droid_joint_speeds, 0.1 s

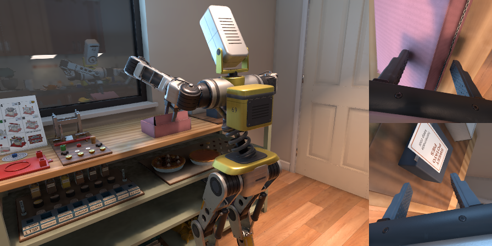R joints 89 56 -90 122 39 -98 7, 501 -291 150, 63 -43 -64, 53 -36 77, 64. L joints 118 27 -120 111 82 -65 0, 473 101 110, 40 4 -91, -91 -9 -40, 70. Torso joints 416. Base. Camera -798 723 453, 84 -47 -27, -50 -86 -4

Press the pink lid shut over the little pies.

[0.01, 0.01, 0.00, 0.01, 0.01, -0.02, -0.02, 0.42, -0.21, -0.04, 0.15, -0.44, 0.72, -0.19, -0.63, 0.33, 0.000, 0.000, 0.000, 0.00]
